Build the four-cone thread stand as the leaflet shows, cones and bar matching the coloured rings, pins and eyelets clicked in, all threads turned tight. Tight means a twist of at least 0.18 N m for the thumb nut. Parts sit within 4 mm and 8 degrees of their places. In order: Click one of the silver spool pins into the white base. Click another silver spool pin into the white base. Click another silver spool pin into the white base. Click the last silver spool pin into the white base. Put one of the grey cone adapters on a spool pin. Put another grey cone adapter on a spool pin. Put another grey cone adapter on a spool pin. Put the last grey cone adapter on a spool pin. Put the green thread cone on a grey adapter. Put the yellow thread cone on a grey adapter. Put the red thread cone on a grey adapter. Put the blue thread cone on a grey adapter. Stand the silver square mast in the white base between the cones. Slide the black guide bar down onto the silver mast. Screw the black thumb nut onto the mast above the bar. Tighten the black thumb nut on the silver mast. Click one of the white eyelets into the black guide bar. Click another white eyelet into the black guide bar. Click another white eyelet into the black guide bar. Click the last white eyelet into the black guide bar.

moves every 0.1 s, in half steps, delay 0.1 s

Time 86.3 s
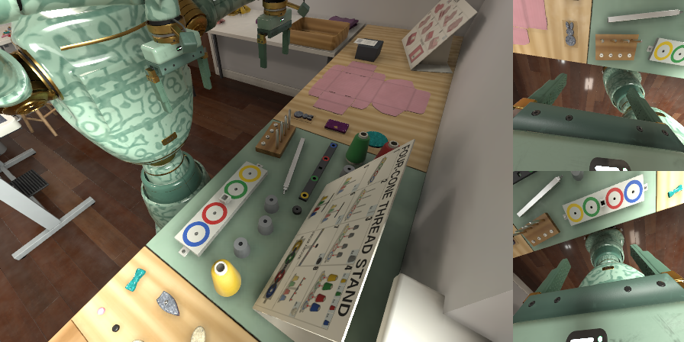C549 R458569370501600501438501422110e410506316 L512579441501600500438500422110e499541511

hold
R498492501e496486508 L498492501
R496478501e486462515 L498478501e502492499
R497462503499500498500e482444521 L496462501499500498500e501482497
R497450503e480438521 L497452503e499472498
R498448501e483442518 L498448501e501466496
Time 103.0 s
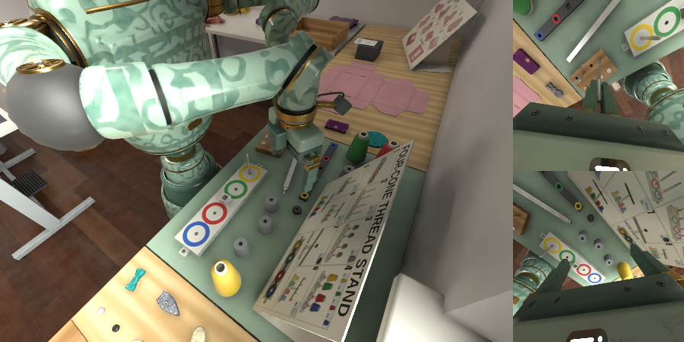C549 R514591330500600500543500410110e447531303 L510594403501600500402501481008e539538469

L438476421
L435496418
L434514414e484512385
L439530417
L440544421
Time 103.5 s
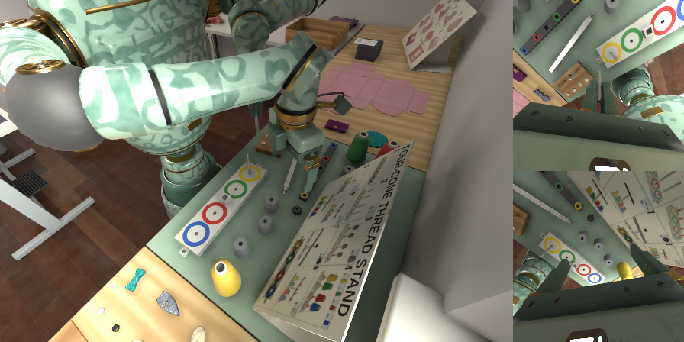C549 R514591330500600500543500410110e447531303 L493594380501600501402502481008e536536437

L442554424
L446564431
L452572438e459566440
L462584447496502501500
L470588459
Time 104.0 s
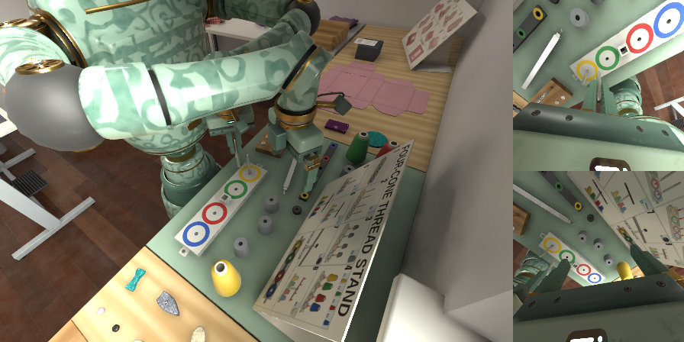C549 R514591330500600500543500410110e447530303 L480612362501600501402501481008e525550417

L482576477
L493554492
L498532501
L500514500
L500506500
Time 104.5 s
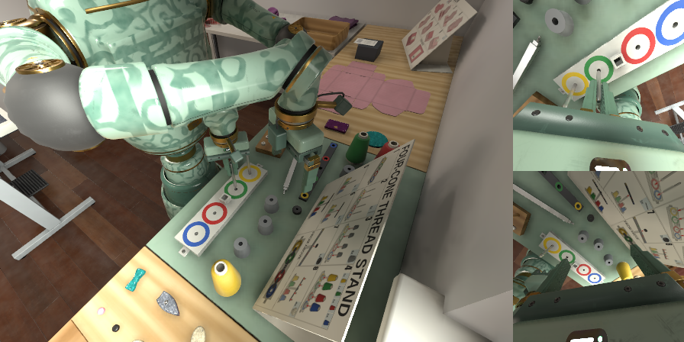C549 R514591330500600500543500410110e447530303 L477625359501600500402501481008e521559415

hold
hold
hold
L500506500
L498512501500498500500
L498516501
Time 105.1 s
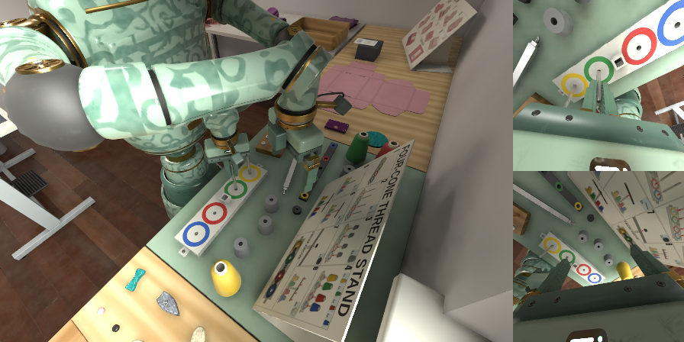C549 R514591330500600500543500410110e447530303 L477627359501600500402501481008e520560415

L498516501
L498518501
L500520500
L500520500
L500520500498500501500
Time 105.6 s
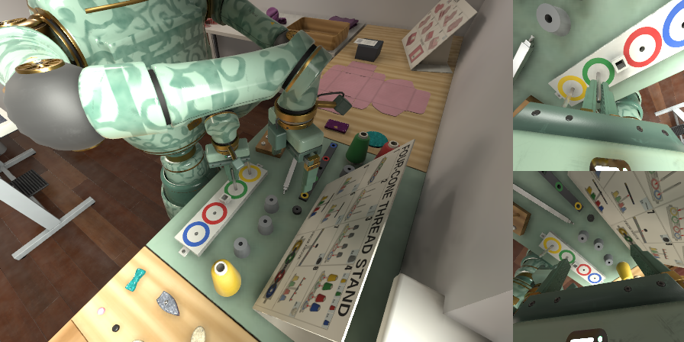C549 R514591330500600500543500410110e447530303 L477631359501600500402501481008e519563415

L500516500
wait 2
L501508502
L501500502500500500519
hold
L498498501
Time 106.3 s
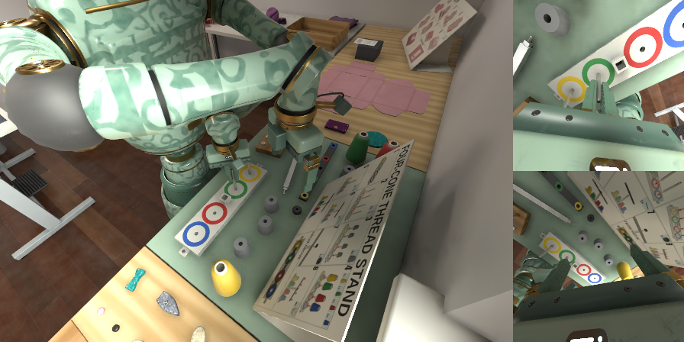C549 R514591330500600500543500410110e447531303 L477632359501600499402501481027e520563416

hold
L500494500
L500474500
L501450502
L504432507497504499500e518460505
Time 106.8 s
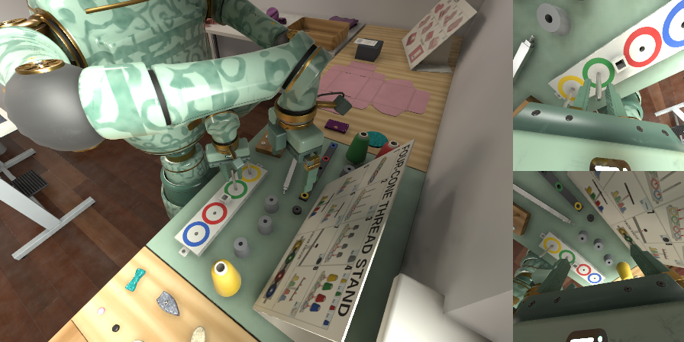C549 R514591330500600500543500410110e447530303 L477628359501600499402500481027e521559415

L512424517496508499500e526456517
L530432539494514500500e541460541
L545446559494520500500e550470570
L553460571491522499500e551482591
L557468576491522499504e545490605
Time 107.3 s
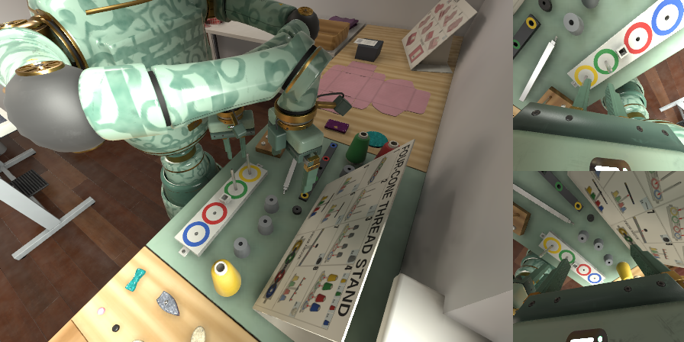C549 R514591330500600500543500410110e447531303 L484610368501600493400500493027e532550430

L557478578492520501500
L557486576492520501500
L557492578490522501500
L557498578490522501500
L559504577492520501500
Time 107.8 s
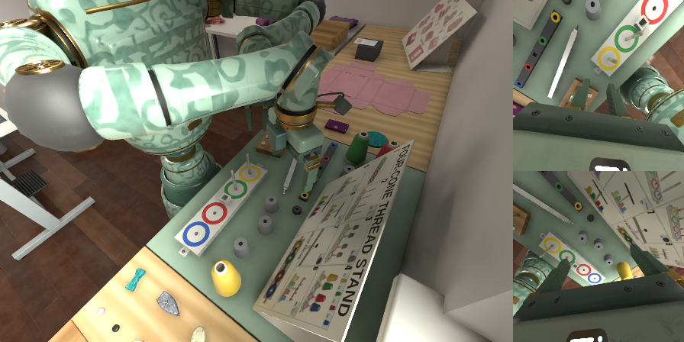C549 R514591330500600500543500410110e447531303 L500606389499599483401501513031e538551465

L555512572492520501500
L550528564490520501500
L542542551492518502500
L523542526494512502500
L506536504498508501500
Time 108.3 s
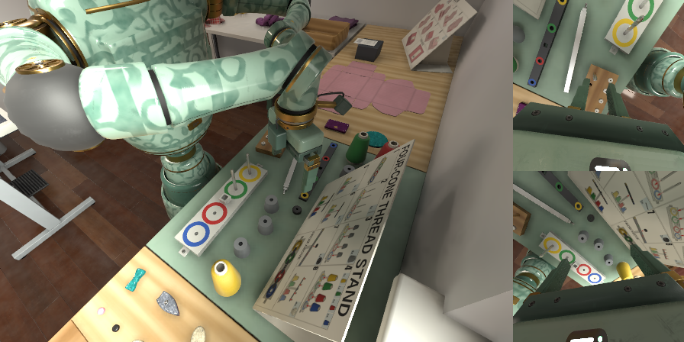C549 R514591330500600500543500410110e447531303 L514613407493597476405501530031e531554491

L499524496
L499512496
hold
hold
hold
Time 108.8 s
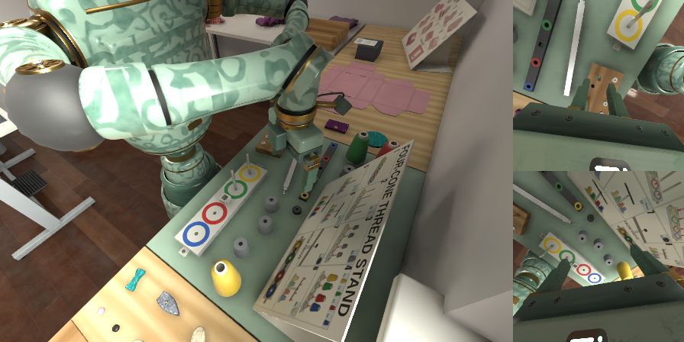C549 R514591330500600500543500410110e447530303 L514618406493597476405501532031e531556490

L499516496
L497534490497500499500
L494546489
L494550487
L494544489
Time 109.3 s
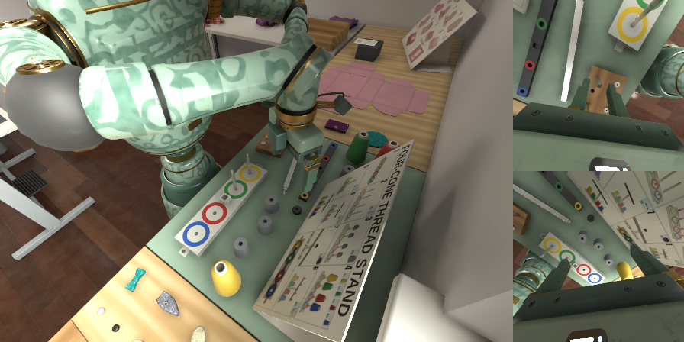C549 R514591330500600500543500410110e447531303 L513627404493597476405501532031e530562487

L498532492
L499516496
hold
L498500501
L498500501500500500468
hold
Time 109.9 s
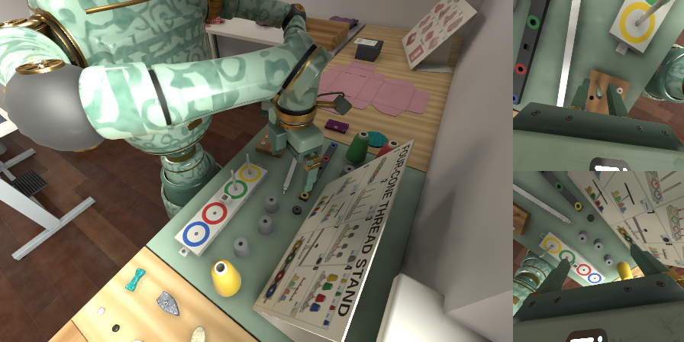C549 R514591330500600500543500410110e447531303 L513632403493597475405501532031e529564486

hold
hold
L500494500
L500478500
L500458500
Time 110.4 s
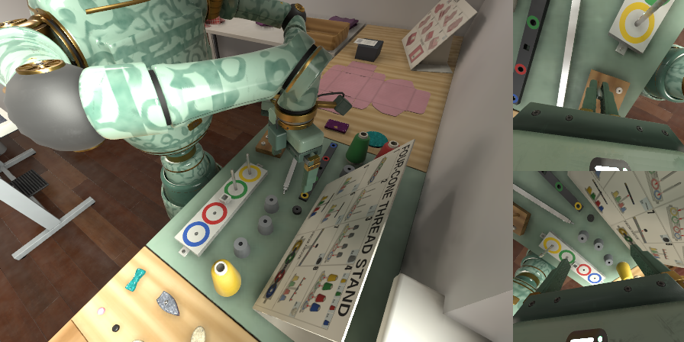C549 R514591330500600500543500410110e447531303 L513630403493597475405501532008e530563486

L497448497
L491444490
L475440475
L460436456
L450438443
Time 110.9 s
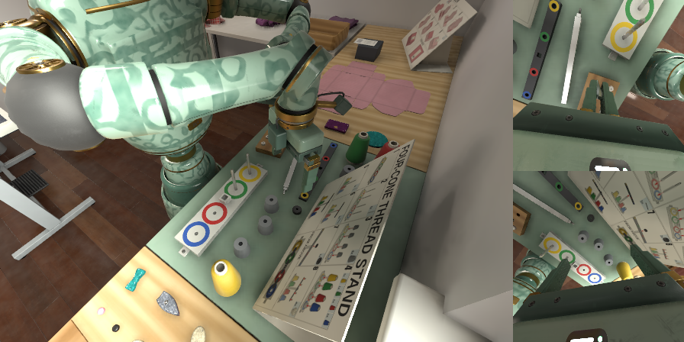C549 R514591330500600500543500410110e447531303 L508614397493597475405502532008e534558479

L445446436
L443450435
L440454431500500500500
L439462429
L438468426
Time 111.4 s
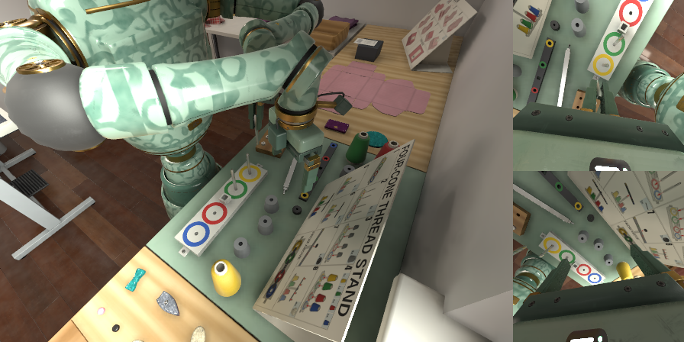C549 R514591330500600500543500410110e447530303 L492601378493597475405502532008e537552451

L437474424500500500500
L437482424
L439496423e463502405
L438508421e454516412
L441524423
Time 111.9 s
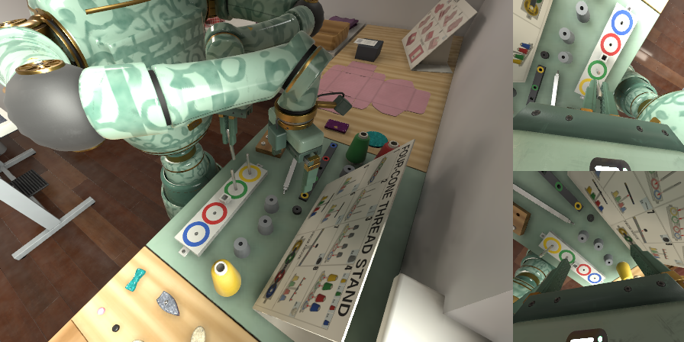C549 R514591330500600500543500410110e447530303 L475598357493597476405501532008e529549422

L446540425
L453558433
L462572441
L472582452
L482584464496500501500
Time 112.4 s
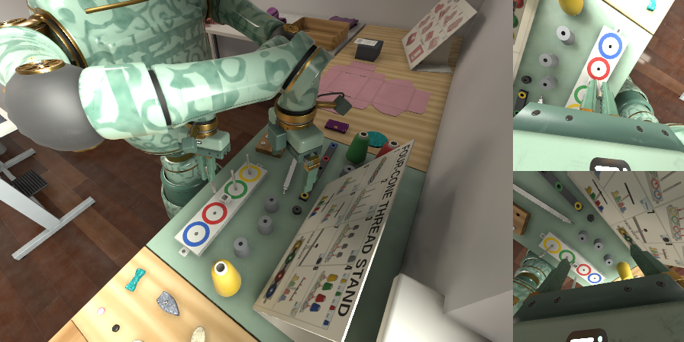C549 R514591330500600500543500410110e447530303 L464614339493597476405501532008e514560407

L489568478
L497546490
L499528498
L500514500
L501506502
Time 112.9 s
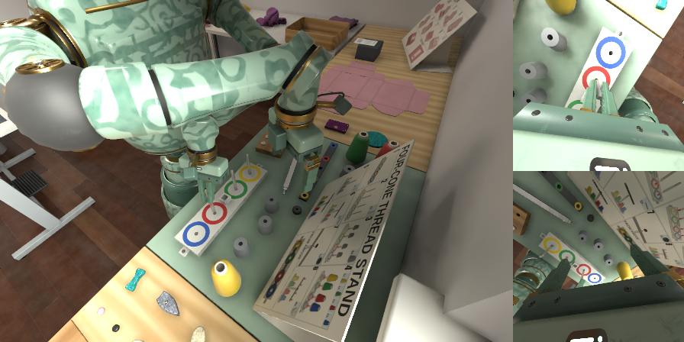C549 R514591330500600500543500410110e447530303 L462626336492597475405501532008e510568407

hold
hold
hold
L500504500
L500510500
L498514501
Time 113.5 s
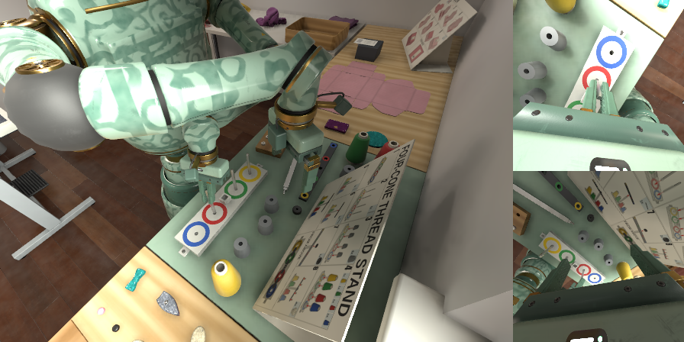C549 R514591330500600500543500410110e447530303 L462627336492597475405501532008e509569407

L498516501
L500518500
L500520500
L500520500
L500522500
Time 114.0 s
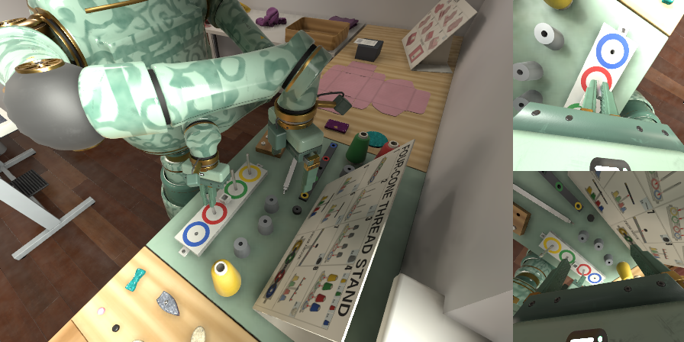C549 R514591330500600500543500410110e447530303 L462631336492597475405501532008e508571408

L499518498
hold
hold
L500508500
L500502500500500500519
L500500500
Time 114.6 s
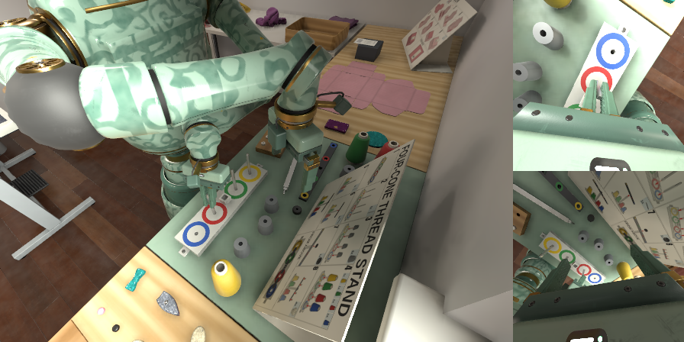C549 R514591330500600500543500410110e447531303 L462632336493597475405501532011e508571408

hold
hold
L499494503
L502478506
L507460515498502501500
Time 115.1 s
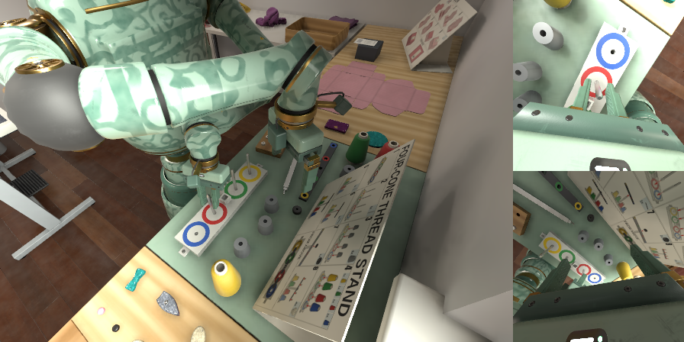C549 R514591330500600500543500410110e447530303 L462631336493597475405501532027e509570408

L522450535498504501500
L538452557498506501500
L551460572496506501500e565486569
L556468581497506503500
L557474584497508503500
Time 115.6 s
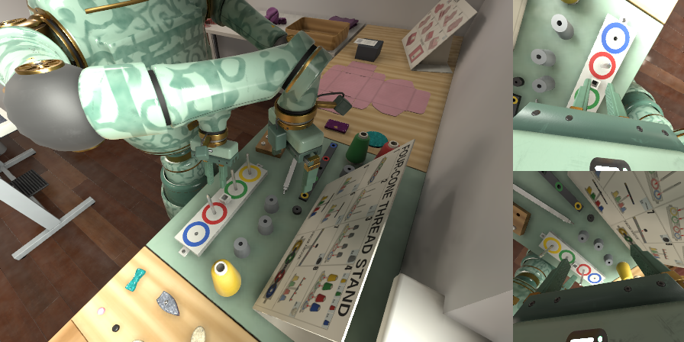C549 R514591330500600500543500410110e447531303 L471619350491596472407501536027e524565423

L557480584497508503500
L560484586497506503500
L560486586496506501504
L557488584496508501500
L560488586497508503500
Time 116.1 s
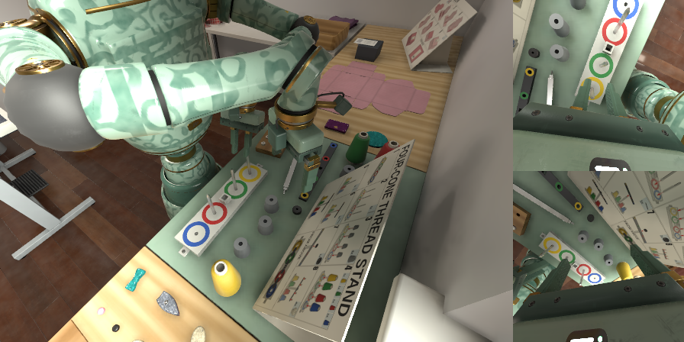C549 R514591330500600500543500410110e447531303 L487614372487594469409501542031e535561453

L560490586497506503500
L560494586497506503500
L560496586495508504500
L559496584495508504500
L559498584496506501500
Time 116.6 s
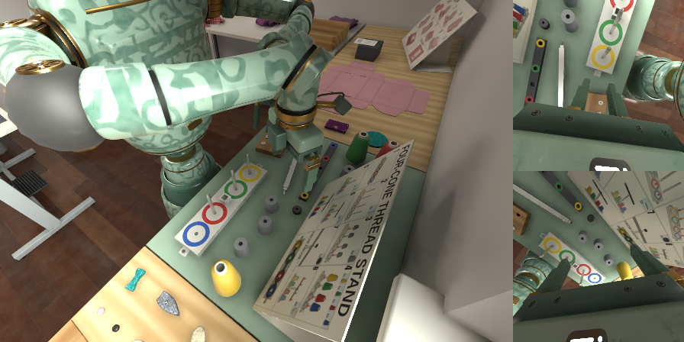C549 R514591330500600500543500410110e447531303 L503612396482592466413501549031e532555487

L559498584496506501500
L559502584497508503500
L558504582497508503500
L555510579496506501500
L547514567496506501500
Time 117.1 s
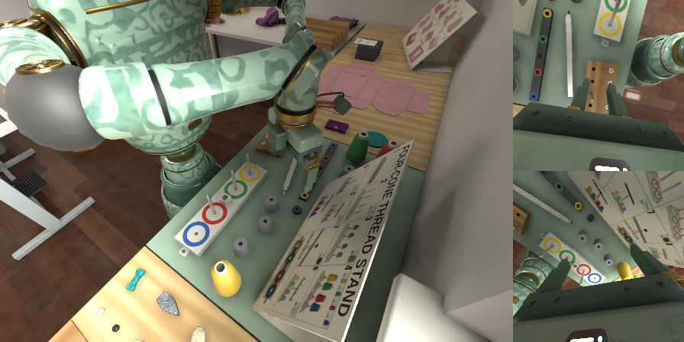C549 R514591330500600500543500410110e447531303 L519612419477590464416500554031e520547511

L528518539
L511522513500502500500
L500520500
L497512497
hold
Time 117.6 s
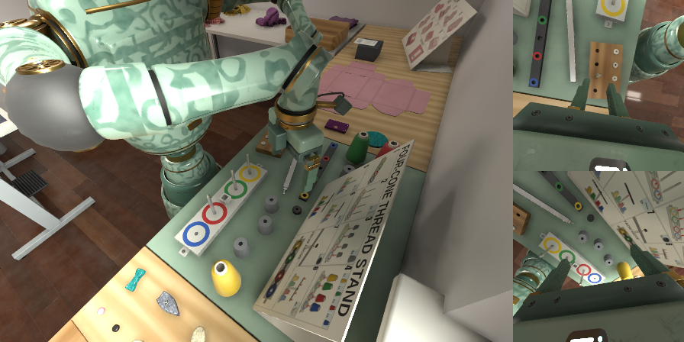C549 R514591330500600500543500410110e447531303 L524617427475590463417500556031e518546513

hold
hold
L496516493
L489534485
L485546480
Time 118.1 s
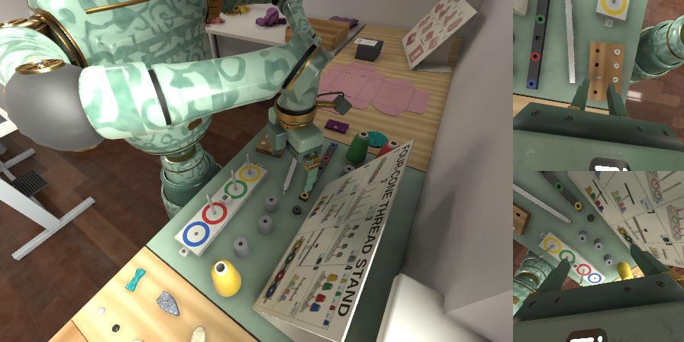C549 R514591330500600500543500410110e447531303 L523621425475590463417500556031e519548511

L485548480
L486542482
L489532485
L494518494
L497504499
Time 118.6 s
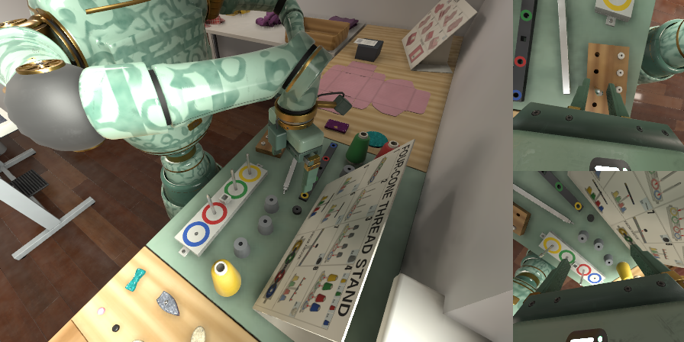C549 R514591330500600500543500410110e447531303 L520631420476590463417500556031e522554506

L500498500498500501500
L500498500
hold
L498500501500500500468
hold
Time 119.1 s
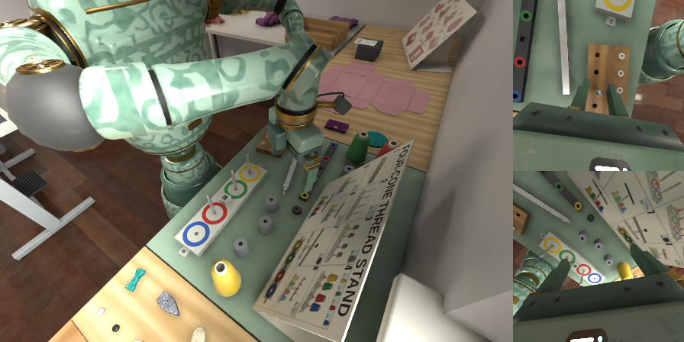C549 R514591330500600500543500410110e447531303 L520631420475589463417501556020e521554507

hold
hold
L500496500
L500476500
L500456500
L494448496
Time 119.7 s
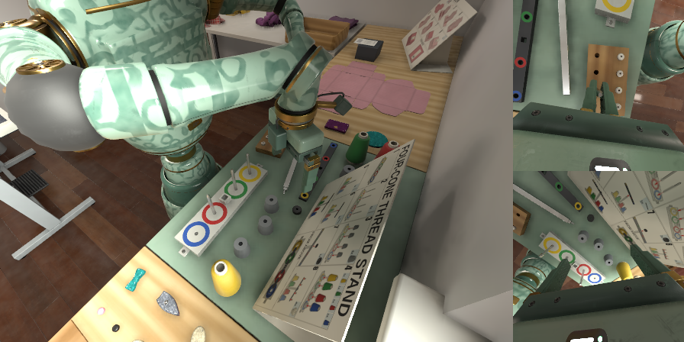C549 R514591330500600500543500410110e447531303 L520628420475589463417501556008e521552508

L489446485
L473448463
L457450440
L447452429
L443456424
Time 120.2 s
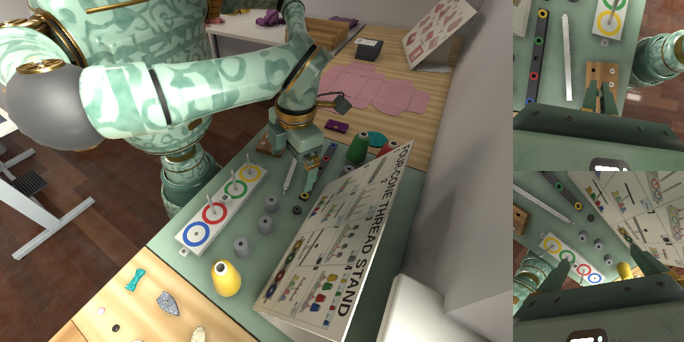C549 R514591330500600500543500410110e447531303 L514614410476589463417501556008e526553500

L443462422500500500500e541510413
L443464422
L442466420500500500500
L440468421
L442470418500500500500
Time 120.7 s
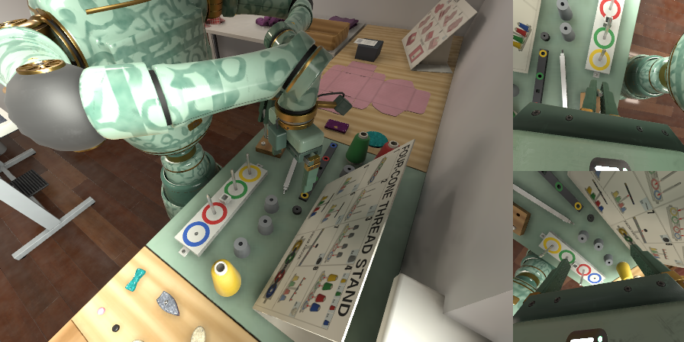C549 R514591330500600500543500410110e447531303 L498604388476590463417501556008e536555474

L442474420
L442478418
L442480418
L439482417
L439486417
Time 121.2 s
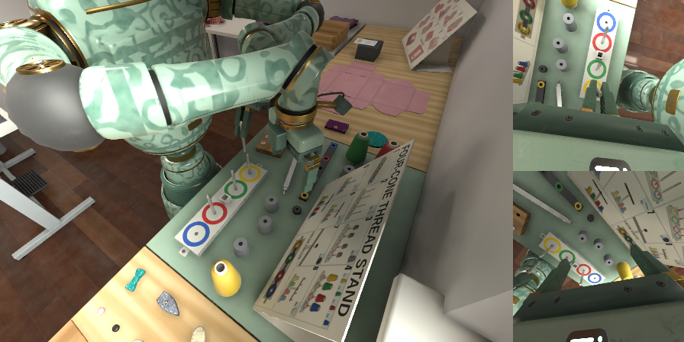C549 R514591330500600500543500410110e447531303 L482598365476590463417501556008e536553442

L440492414
L440498414
L440504414
L440512414
L443524417
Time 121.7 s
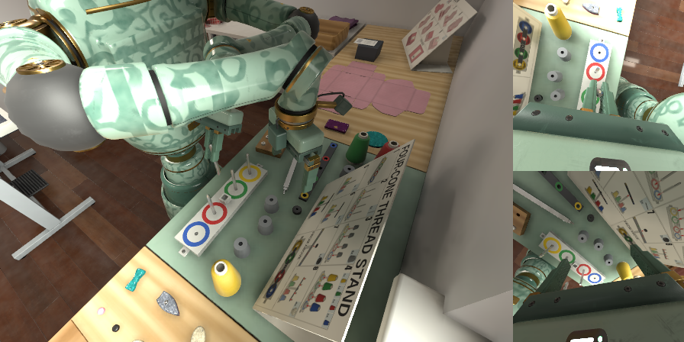C549 R514591330500600500543500410110e447531303 L466597341475590463417500556008e523553415

L445536421
L452552431
L459568440
L471584457
L481590473
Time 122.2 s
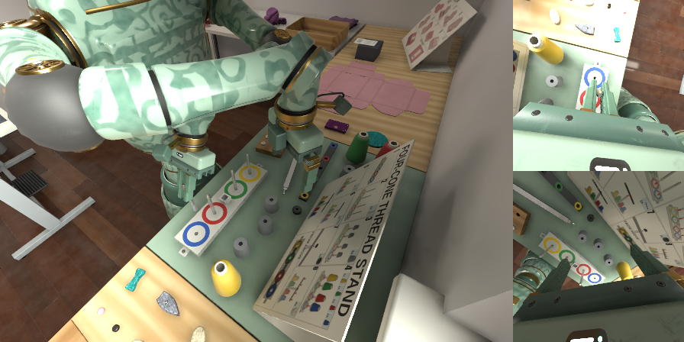C549 R514591330500600500543500410110e447531303 L452611322475590463417500556008e506562401

L491572486
L499550496
L503530501
L503516501
hold
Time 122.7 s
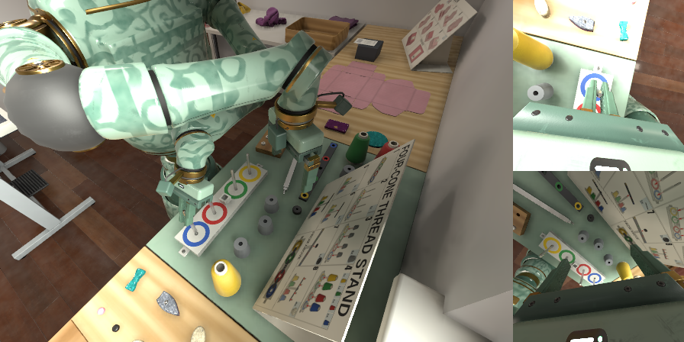C549 R514591330500600500543500410110e447531303 L451626319475589463417500556008e501569401

hold
hold
L500502500496500501500
L498506501494498502500
L498512501
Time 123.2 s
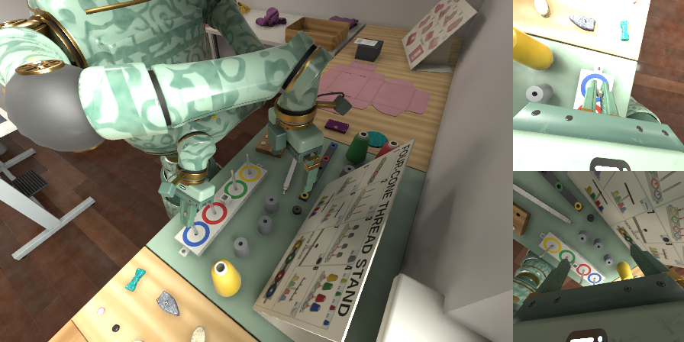C549 R514591330500600500543500410110e447531303 L451627319475588461417501555008e502571402

L500516500
L500518500
L501518502
L500520500
L499522498
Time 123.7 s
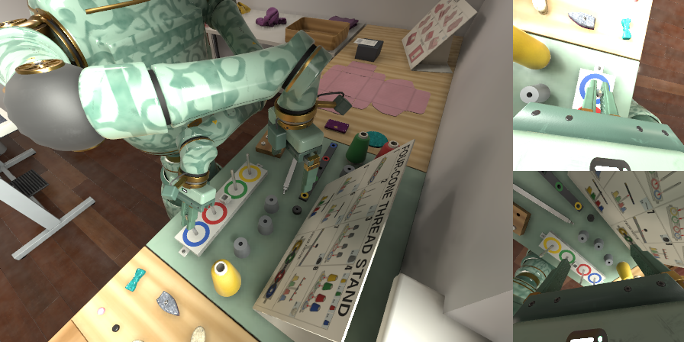C549 R514591330500600500543500410110e447531303 L450631319475588460417501555008e501573403

L499518498
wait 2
L500508500
L501502502500500500519
L499500503
hold
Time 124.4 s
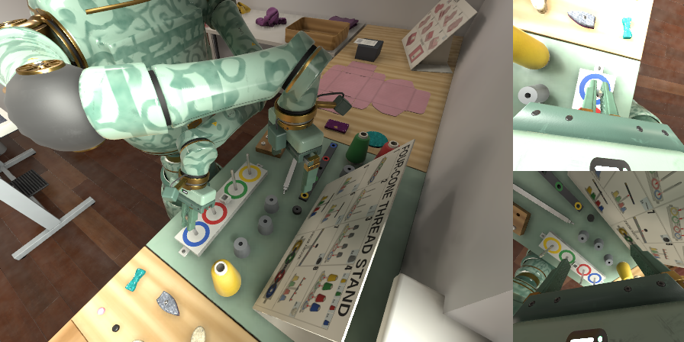C549 R514591330500600500543500410110e447531303 L450632319475588460417501555025e501573403

hold
L501494502
L504478507500498500500
L509460516
L514444537502494499500
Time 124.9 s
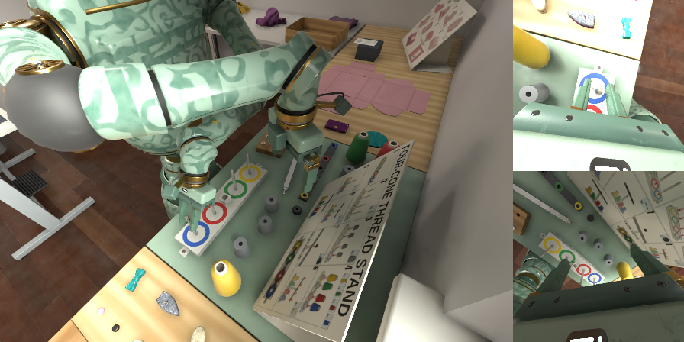C549 R514591330500600500543500410110e447531303 L451628320475588460416501554027e503571404

L523438558503492497500
L539448574505490496500
L553462584506490498500
L566478586506488500500
L575486581506488498500
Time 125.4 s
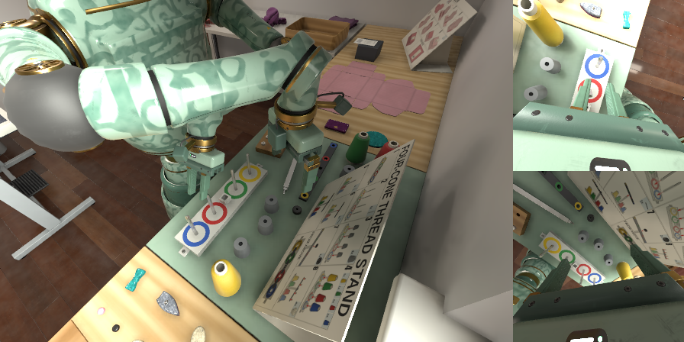C549 R514591330500600500543500410110e447531303 L461615338480590460412501547027e521563417

L583494574506490498500
L588498568508490498500
L591502561508488498500
L595504553506488498538
L598506548506490498500
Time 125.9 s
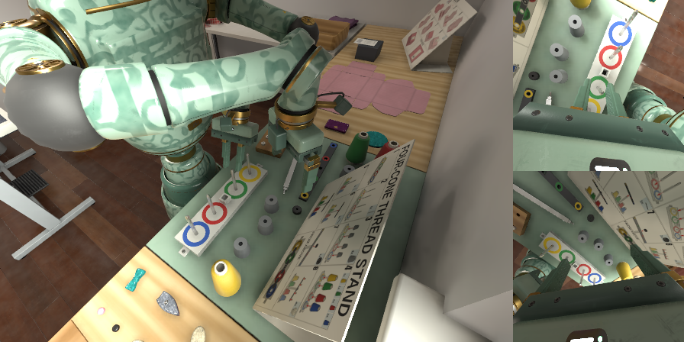C549 R514591330500600500543500410110e447531303 L484614357486592463407501537027e533559439

L600508543506490498500
L601512538506488498500
L604512533506488498500
L604514527506488498500
R499504503 L607514526506488498500
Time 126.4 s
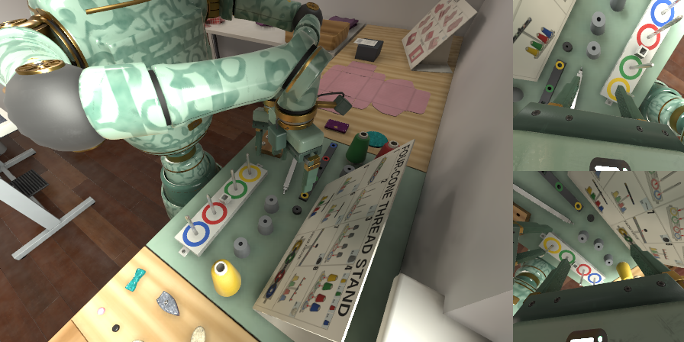C549 R514591330500600500543500410110e447531303 L512617368491594466404500528065e537556456

R493524511 L604516523504490499500
R484548522 L605518518504490499500
R478572528 L606520514505488496500
R473588534502500499460 L607522511505488496500
R473594538502500499460 L606524509506488498500
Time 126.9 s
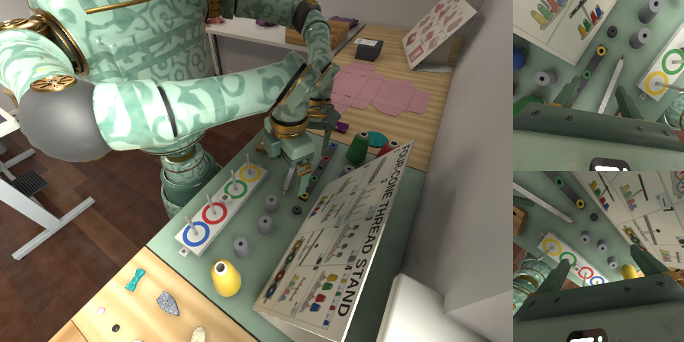C549 R511603335500600500543500410105e447539302 L541622373495595470402500518065e537556460

R475596538500500500477 L603528506506488498500
R476598535 L599534501503488497500
R480594528 L588538499503490497500
R487572517 L556540496503492497500
R492548509 L523538494
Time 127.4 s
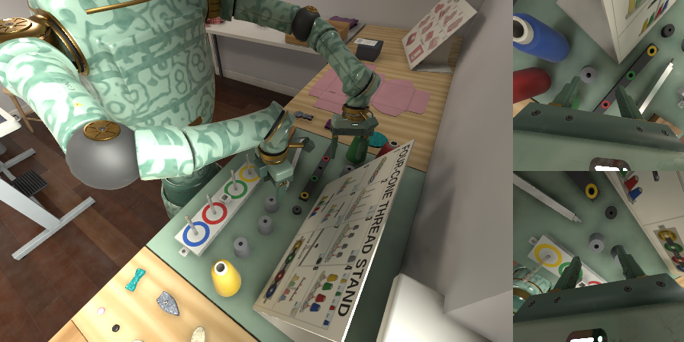C549 R505630344500600500543500410066e448554305 L567631375497596473400499508065e535561451

R497526503 L504522494
R498512501
R500504500
R500500500
hold
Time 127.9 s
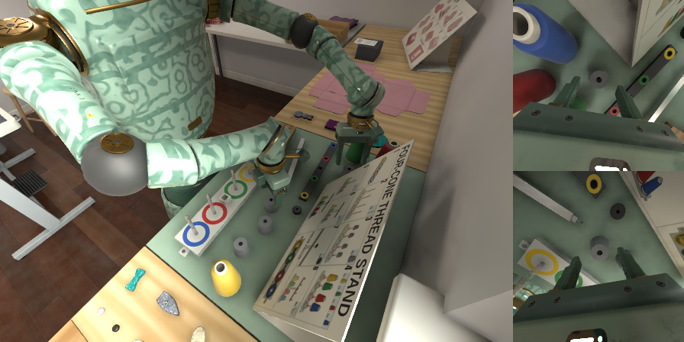C549 R504635344500600500543500410066e447557306 L569635374499597474400500507065e534563449

hold
R499516498
R501534496499498498500
R499540496
R499532498
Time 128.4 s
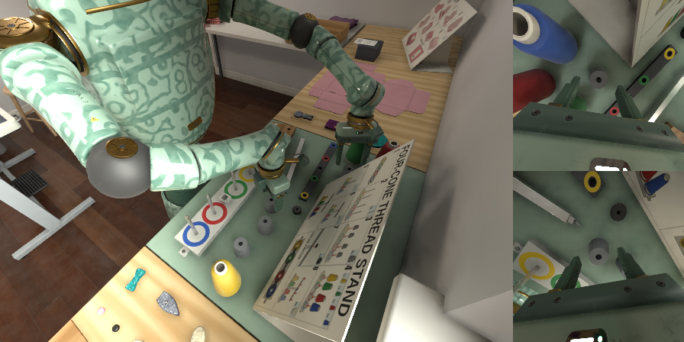C549 R504641344501600500544500410066e447560307 L568635374499597474400501507065e534563449

R500518500
hold
R498500501
R498500501500500500460
R498500501500500500460
R500498500500500500460
